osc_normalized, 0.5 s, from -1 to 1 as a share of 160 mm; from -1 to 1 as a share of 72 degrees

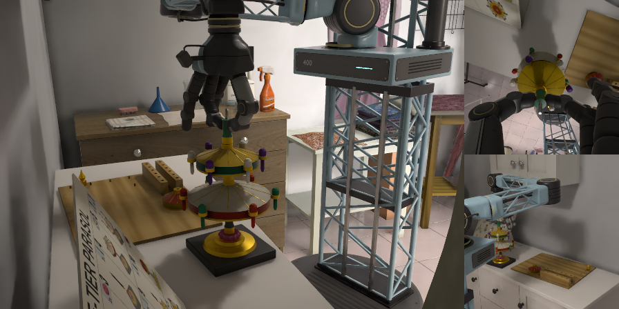R 694 218 1070, 1 0 -100, -1 -100 0, 12, tips 0 -21 158, 30 95 176, 0 15 160, -30 95 176. Base. Camera 1204 899 1283, -58 -76 -30, -79 61 -2

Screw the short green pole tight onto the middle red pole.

[0.016, 0.000, -0.001, -0.001, 0.003, 0.473, 0.80, 0.000, -0.037, 0.016, 0.000, 0.000, 0.000, 0.000, 0.031, 0.012, 0.000, 0.000, 0.000, 0.000, 0.000, 0.000]
